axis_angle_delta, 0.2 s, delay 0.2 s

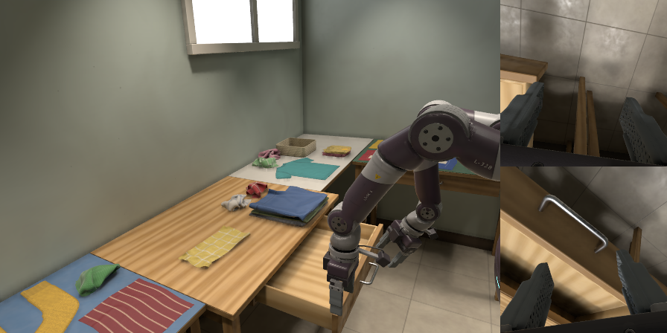R 423 -192 815, 48 -1 -88, -66 65 -37, 67. L 458 167 893, 1 0 -100, -1 100 0, 80. Base. Camera 246 841 1485, 54 -78 -32, -84 -54 -7

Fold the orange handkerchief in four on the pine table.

right position: 0.7 1.6 2.4; rotation: 0.41 0.52 -0.75 15.1; gripper: 7.0
left position: 0.0 0.0 0.0
base: 0.0 0.0 0.0
